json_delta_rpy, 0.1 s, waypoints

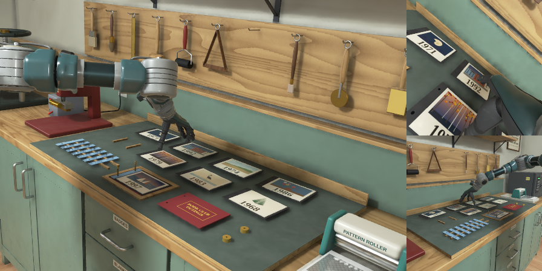R 504 -556 84, 4 3 -100, 73 -68 1, 96, tips 15 -17 121, 24 123 115, 4 126 120, -15 127 113, -28 76 109. Base. Camera -1007 -529 612, 95 -9 -31, -7 -100 6

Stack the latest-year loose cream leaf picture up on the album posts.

{"arm": {"position": {"x": 64.9, "y": -65.9, "z": -4.3}, "rotation": {"roll": -0.6, "pitch": -0.9, "yaw": -1.6}, "thumb": {"thumb_x": -0.3, "thumb_y": 0.0, "thumb_z": 0.1}, "index": {"index_x": 0.4, "index_y": 3.6, "index_z": -3.1}, "middle": {"middle_x": 0.0, "middle_y": 0.0, "middle_z": 0.8}, "ring": {"ring_x": 0.0, "ring_y": 0.1, "ring_z": -0.1}, "little": {"little_x": 0.1, "little_y": -0.1, "little_z": 0.0}}, "base": {"forward": -0.1, "left": -0.1, "turn_left": 0.0}}
